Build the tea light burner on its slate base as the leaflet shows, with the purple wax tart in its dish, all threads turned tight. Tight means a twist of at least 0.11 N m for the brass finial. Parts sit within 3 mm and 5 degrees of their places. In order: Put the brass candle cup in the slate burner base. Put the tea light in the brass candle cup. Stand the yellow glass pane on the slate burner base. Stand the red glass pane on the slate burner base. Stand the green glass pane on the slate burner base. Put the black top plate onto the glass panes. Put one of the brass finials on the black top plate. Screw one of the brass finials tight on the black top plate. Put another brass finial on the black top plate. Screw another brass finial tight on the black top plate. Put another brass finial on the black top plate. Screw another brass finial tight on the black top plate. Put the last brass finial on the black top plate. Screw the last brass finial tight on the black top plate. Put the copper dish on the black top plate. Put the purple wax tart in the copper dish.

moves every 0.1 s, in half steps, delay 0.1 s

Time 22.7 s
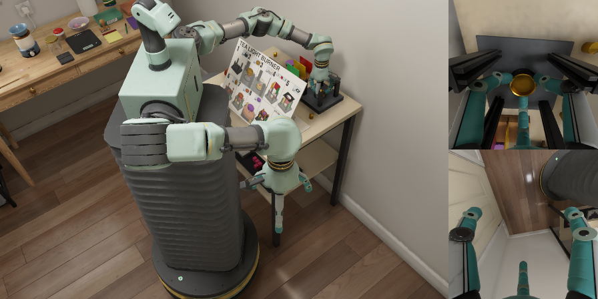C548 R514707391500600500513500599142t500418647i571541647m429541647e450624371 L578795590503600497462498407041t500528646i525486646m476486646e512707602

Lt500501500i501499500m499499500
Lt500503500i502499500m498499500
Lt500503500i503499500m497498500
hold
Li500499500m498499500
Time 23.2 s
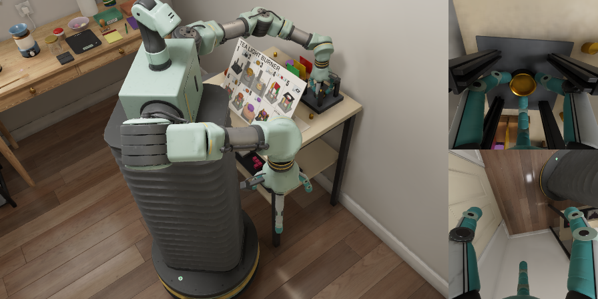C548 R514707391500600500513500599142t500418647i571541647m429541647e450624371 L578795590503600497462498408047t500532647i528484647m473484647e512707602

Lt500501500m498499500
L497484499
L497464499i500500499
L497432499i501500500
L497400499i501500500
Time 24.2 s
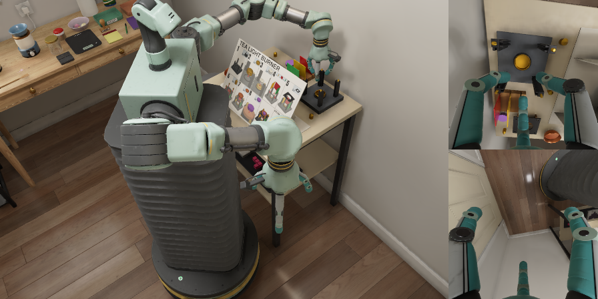C548 R514707391500600500513500599142t500418647i571541647m429541647e450624371 L574769593503600497468498405051t500533647i529483647m471483647e506694610

L379486586499450503500
L374500588499448503500
L372506589500446504500
L373506587500446504500
L373506587500446504500
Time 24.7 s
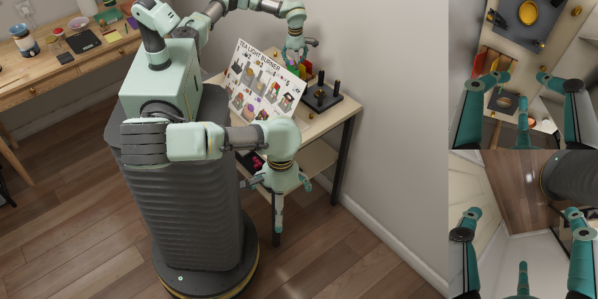C548 R514707391500600500513500599142t500418647i571541647m429541647e450624371 L549766611502600498504498400051t500533647i529483647m471483647e483691626

L373506587501448502500
L371506587501448502500
L372506589501448502500e384490519
Re502504504 L372506589501446502500e385494511
L373506587501446502500e390494507
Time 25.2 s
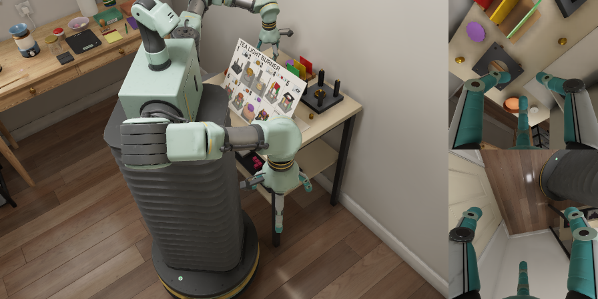C548 R514707391500600500513500599142t500418647i571541647m429541647e451624371 L523768630502600499541498409051t500533647i529483647m471483647e457688633

L371506583501444502500e392494502
L367506574501440502500e388494495
L360510560500434500500e382496486
L358510527497426499500e374500479
L360512486496418495500e364504468
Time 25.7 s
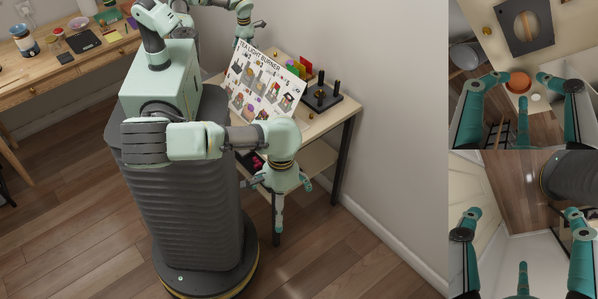C548 R514707391500600500513500599142t500418647i571541647m429541647e451624371 L499770645501600500572499431051t500533647i529483647m471483647e433687633

L374512442495416494500e363514456
L394514402494420492500e369522451
L418528387492430493500e391538451
L436552391492440493500
L454568416493456495500
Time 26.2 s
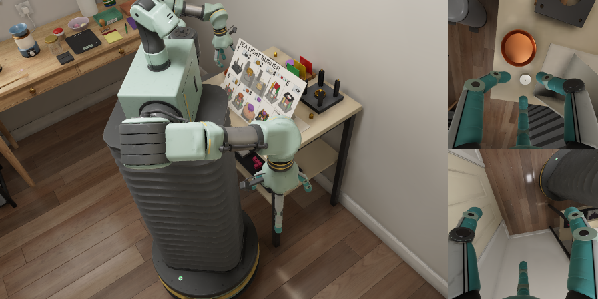C548 R514707391500600500513500599142t500418647i571541647m429541647e451625371 L473775631507600498599493485051t500533647i529483647m471483647e405690624

L473572449494472496500
L488554475
L494530492
L496512497
hold
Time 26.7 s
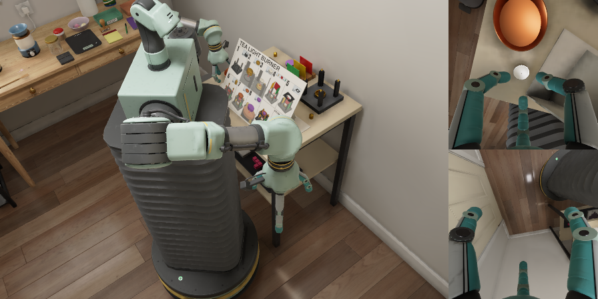C548 R514707391500600500513500599142t500418647i571541647m429541647e451624371 L468786623509599496600491502051t500533647i529483647m471483647e399699620

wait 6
L498498501
hold
hold
hold
L499516498
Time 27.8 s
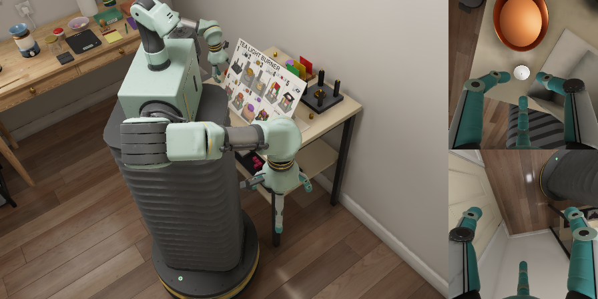C548 R514707391500600500513500599142t500418647i571541647m429541647e451624371 L468787623509599496600491502051t500533647i529483647m471483647e399699620

L499534498e506528499
L500550500
L500554500502498499500
L498550501
L497542499
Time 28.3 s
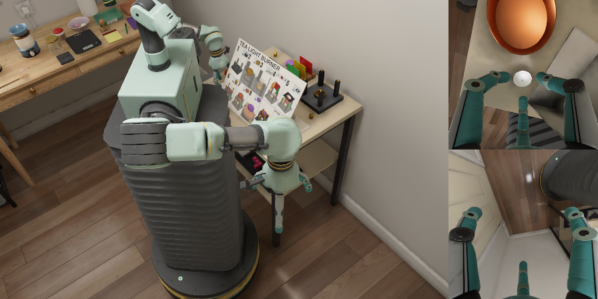C548 R514707391500600500513500599142t500418647i571541647m429541647e451624371 L468794623509599496600491502051t500533647i529483647m471483647e400704620

L497526499
hold
hold
L499498498
hold
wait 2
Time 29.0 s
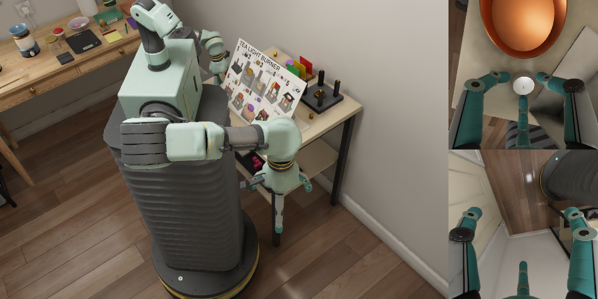C548 R514707391500600500513500599142t500418647i571541647m429541647e451624371 L468800623510599497600490502051t500533647i529483647m471483647e401707620

Lt500495500i496502500m504502500
Lm504503500
Lt500495500i496502500m504503500
Lt500495500i496502500m505503500
Lt500495500i496502500m505502500
Lt500495500i496502500m505502500
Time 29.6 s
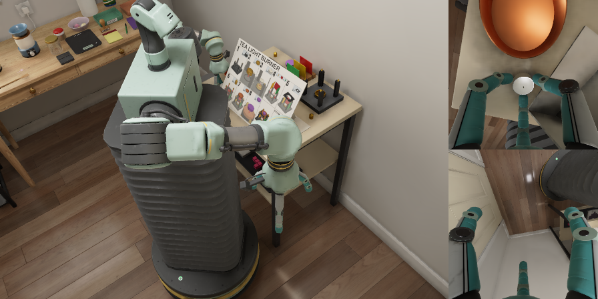C548 R514707391500600500513500599142t500418647i571541647m429541647e451624371 L468800623510599496600490502038t500526647i524486647m476486647e401707620

Lt500499500i496502500m501500500
Lt500497499i497502499m504503499
Lt500494497i493504496m508505496
Lt500492496i491505495m511507495
L498494501t500492497i491505496
L499472503
L504446509500498500500e497474504
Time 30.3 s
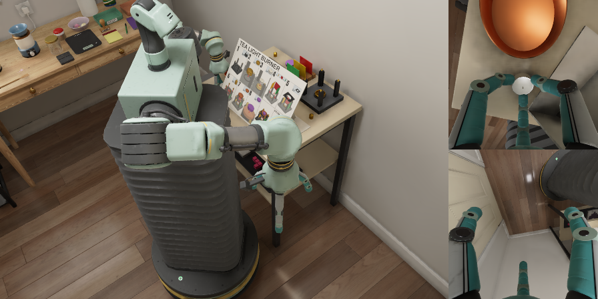C548 R514707391500600500513500599142t500418647i571541647m429541647e451624371 L468800623510599496600490502033t500523646i522487646m478487646e401707620

L521422534501494502500e514460515
L537412562500490504500e536454527
L553408585501486506500t500492497i490505497e558454536
L562408594502482508500m511506495e568456538
L569410595502480508500i490506496e578464537
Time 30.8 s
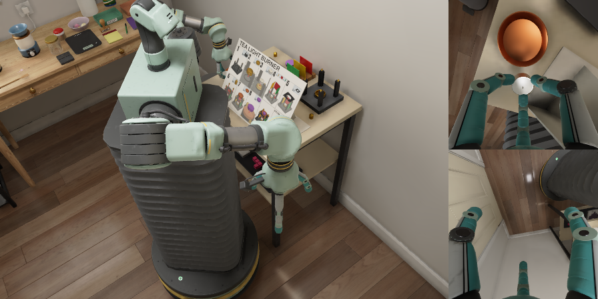C548 R514707391500600500513500599142t500418647i571541647m429541647e451624371 L472788629508600497599492506033t500523646i522487646m478487646e405699623

L574412588502478508500m511507495
L588414571504474507500
L603420547503472505500
L619432511504468503500e611488526
L625448479504466503500
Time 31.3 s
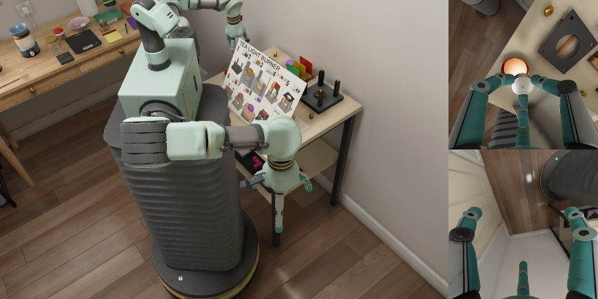C548 R514707392500600500513500599142t500418647i571541647m429541647e451624371 L488770648503600499598497522033t500523646i522488646m479488646e423692631

L626466447504466500500
L622478427504466498500
L618488413503468496500
L614492409503468496500
L613494407502468495500
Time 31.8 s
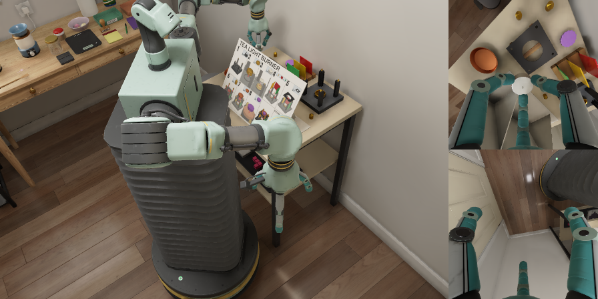C548 R514707391500600500513500599142t500418647i571541647m429541647e451624371 L517761639502600502589497546033t500523646i522488646m479488646e446690634

L612496405502468495500
L614496404502470495500
L612496405502470495500
Re503500501 L612494405501470493500e626488461
L612494405499468494500
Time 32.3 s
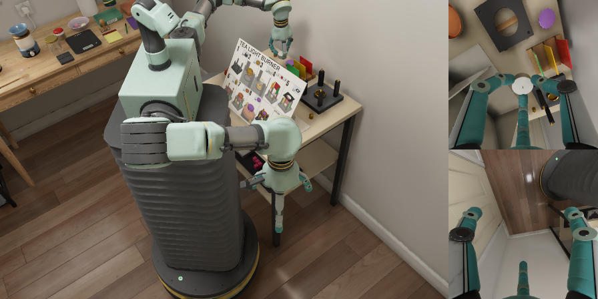C548 R514707391500600500513500599142t500418647i571541647m429541647e451624371 L541761620504600504576494565033t500523646i522488646m479488646e470688630

L612494405499468494500
L612496405500470496500
L610508406500470496500
L605522411502472495500
L585556427500476496500
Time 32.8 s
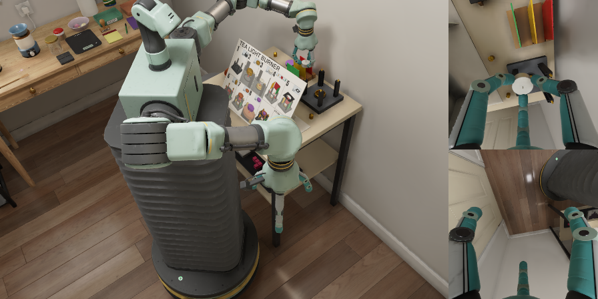C548 R514707391500600500513500599142t500418647i571541647m429541647e451624371 L565761601506600505560492580033t500523646i522488646m479488646e495687619

L562584445500482496500
L532592471
L514578487
L501546497
L497520499
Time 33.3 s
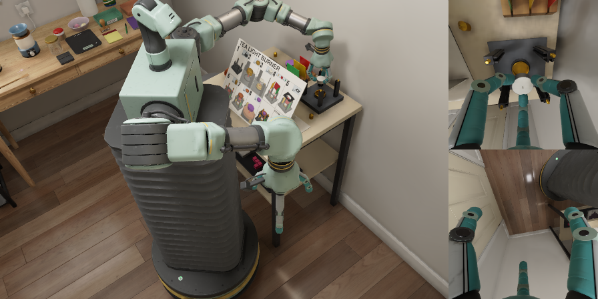C548 R514707391500600500513500599142t500418647i571541647m429541647e450624371 L578776590507600506549491587033t500523646i522488646m479488646e509695608

L497504499t500491497i489505496
hold
hold
hold
hold
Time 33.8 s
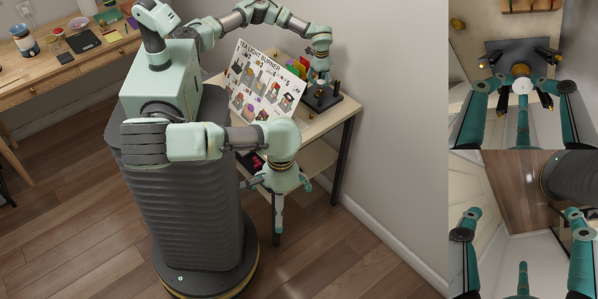C548 R514707391500600500513500599142t500418647i571541647m429541647e450624371 L578779590508599506549491587033t500523647i522487646m479488646e510697607

hold
L497514499
L499530498501498497500
L499548498
L500552500
L500548500
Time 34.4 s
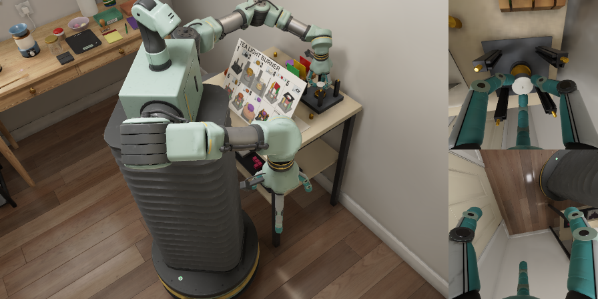C548 R514707391500600500513500599142t500418647i571541647m429541647e450624371 L578783590508599506549490587033t500523647i522487646m479488646e510699606

L499540498
L497530499
L497520499
L496510500
hold
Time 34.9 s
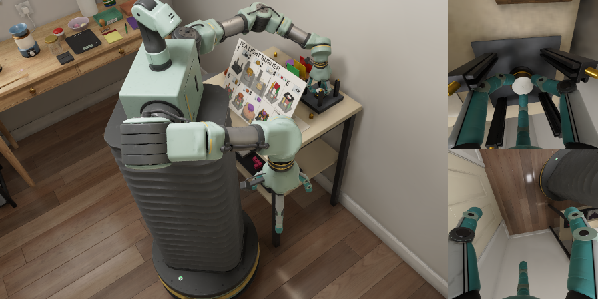C548 R514707391500600500513500599142t500418647i571541647m429541647e450624371 L578792590509599507548490587033t500523647i521488646m478488646e511704604

L497504499
hold
hold
L497492499e507492496
L497482499
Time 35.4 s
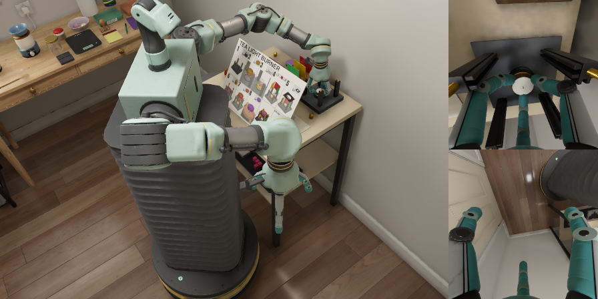C548 R514707391500600500513500599142t500418647i571541647m429541647e450624371 L578792590509599507548490587033t500524647i521488646m478488646e511704604

L497472499
L498464501
L498460501
L496462500
L497462499
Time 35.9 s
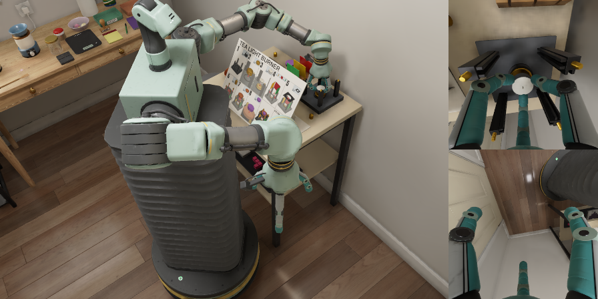C548 R514707391500600500513500599142t500418647i571541647m429541647e450624371 L578787590509599507548490587033t500523647i522487646m478488646e511700605

L497464499
L497464499
L497466499
L497476499
hold
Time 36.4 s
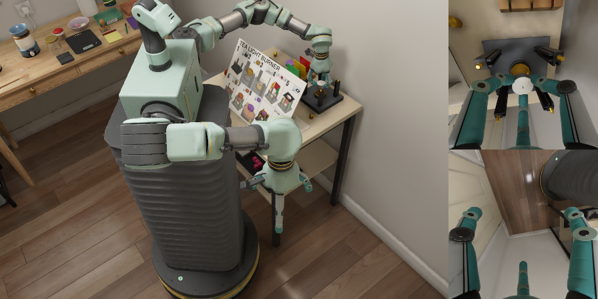C548 R514707391500600500513500599142t500418647i571541647m429541647e450624371 L578781590509599507548490587033t500523647i522487646m478488646e510697607

hold
hold
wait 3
L497514499
L497530499499502503500
L497546499
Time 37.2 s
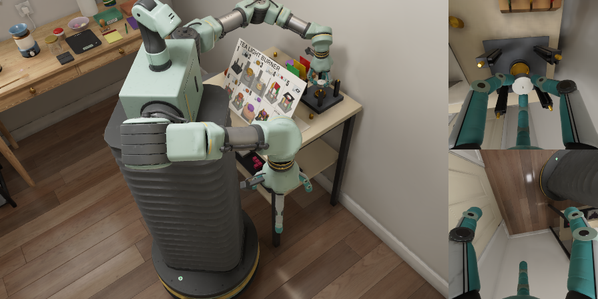C548 R514707391500600500513500599142t500418647i571541647m429541647e450624371 L578780590509599507548490587033t500523647i522487646m478488646e510696607

L497550499
L497548499
L497540499
L497528499
L496520500
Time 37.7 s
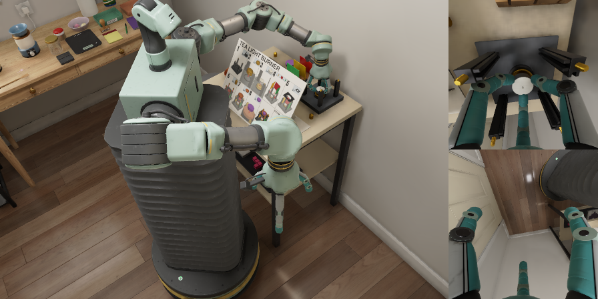C548 R514707391500600500513500599142t500418647i571541647m429541647e450624371 L578790590508600506549491587033t500523647i522487646m478488646e511702604

L497510499
hold
hold
Lt500491496i491505497m511505496
hold
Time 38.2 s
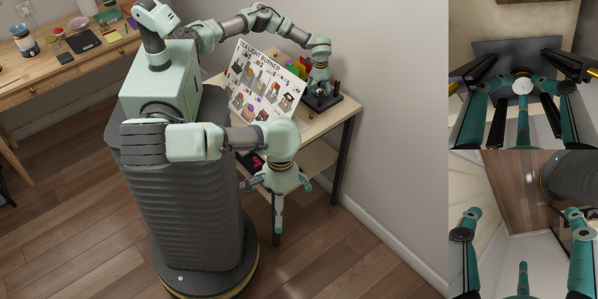C548 R514707391500600500513500599142t500418647i571541647m429541647e450624371 L578792590508600506549491587033t500523647i521488646m478488646e512703603

hold
L498504501501500497500
hold
hold
L496492502
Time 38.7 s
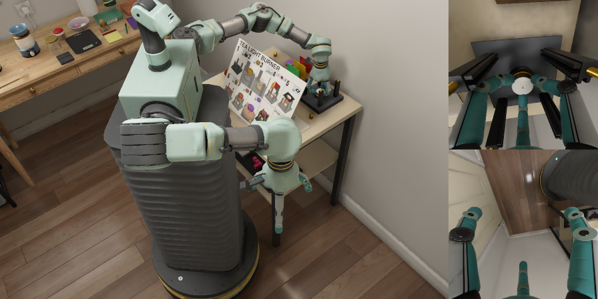C548 R514707391500600500513500599142t500418647i571541647m429541647e450624371 L578792590508599506549491587033t500523646i522488646m479487646e512703603

L496482502500500500500
L498472501
L497464499
L497460499i489506496m510507496
L496460500
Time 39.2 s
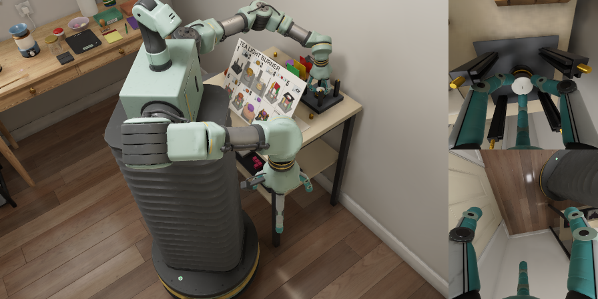C548 R514707391500600500513500599142t500418647i571541647m429541647e450624371 L578790590508599506549491587033t500523646i522487646m479487646e511702605

L497462499
L497464499
L497466499
L497466499
hold
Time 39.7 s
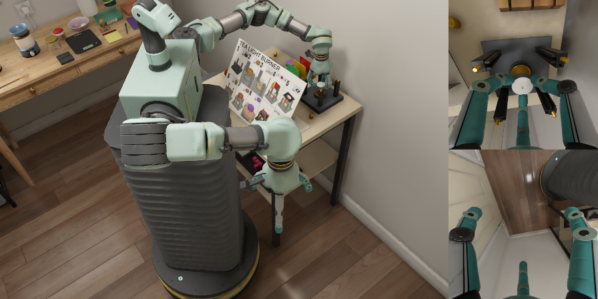C548 R514707391500600500513500599142t500418647i571541647m429541647e450624371 L578782590508599506549490587033t500523646i522487646m478487647e510698606

L497486499
hold
hold
hold
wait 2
L497512499
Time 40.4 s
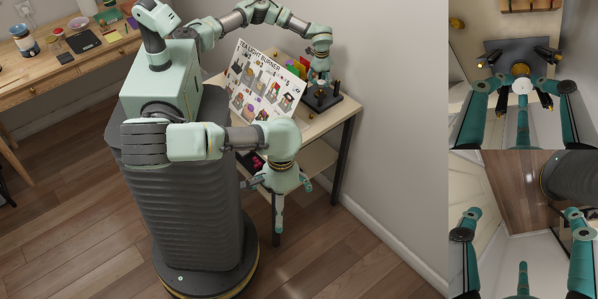C548 R514707391500600500513500599142t500418647i571541647m429541647e450624371 L578780590508599506549490587033t500523646i522487646m478487647e510696607

L498530501
L498546501
L498552501
L499548498
L497540499
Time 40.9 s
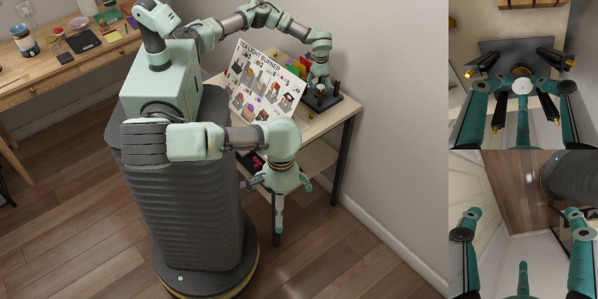C548 R514707391500600500513500599142t500418647i571541647m429541647e450624371 L578786590508599506549491587033t500523646i522487646m478487647e511700605

L497528499
L497518499
L497510499
hold
hold
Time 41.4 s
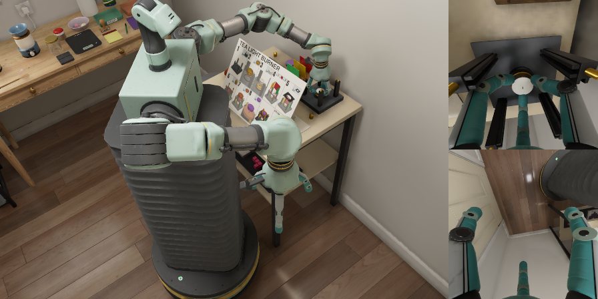C548 R514707391500600500513500599142t500418647i571541647m429541647e450624371 L578792590508599506549491587033t500523646i521488646m478487647e511704604

hold
hold
L497488499
L497476499
L498462501
L497456499
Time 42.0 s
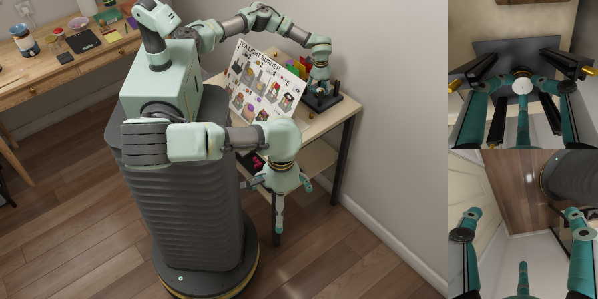C548 R514707391500600500513500599142t500418647i571541647m429541647e450624371 L578791590508599506549491587033t500523646i522487646m478487647e511703604

L497452499
L497454499
L497456499
L497460499
L497470499
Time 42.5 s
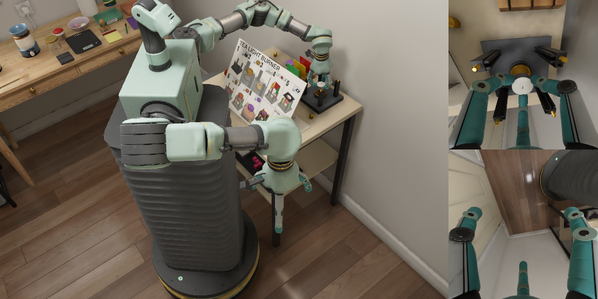C548 R514707391500600500513500599142t500418647i571541647m429541647e450624371 L578783590508599506549490587033t500523646i522487646m478487647e510698606

hold
hold
Lt500492497i489505495m511507495
hold
hold
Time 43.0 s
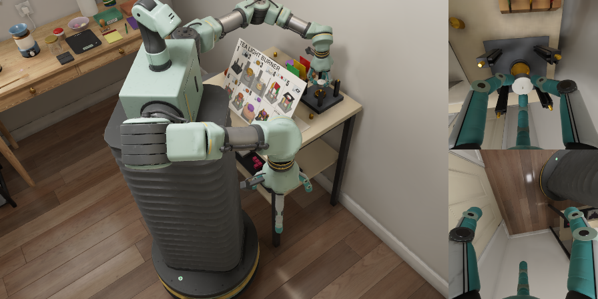C548 R514707391500600500513500599142t500418647i571541647m429541647e450624371 L578779590508599506549490587033t500523646i521487646m478487647e510697607

hold
L498514501
L498530501
L496548500e510522484
L496552500499498498500
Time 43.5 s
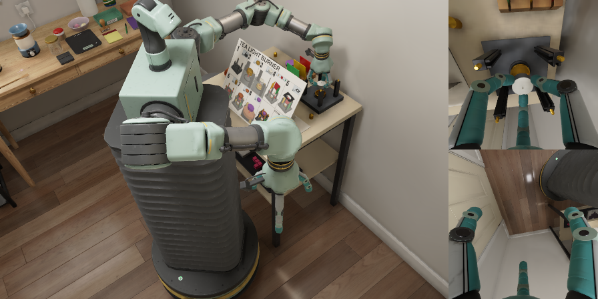C548 R514707391500600500513500599142t500418647i571541647m429541647e450624371 L578782590508599506549490587033t500523646i521487646m478488647e510698606

L497548499
L497540499
L497530499502500499500
L497520499
hold
